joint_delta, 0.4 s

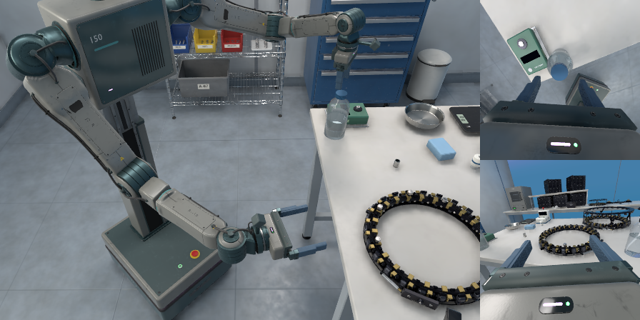R joints 34 -11 58 -101 54 -87, 775 61 169, 50 87 0, 87 -50 0, 110. L joints 18 63 97 64 -110 -157, 494 590 245, 3 2 -100, 28 -96 -2, 72. Torso joints 850. Camera 1066 -444 933, -54 49 -68, 70 71 -3

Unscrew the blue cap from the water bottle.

R500500499500500500500 L485484484485514491500
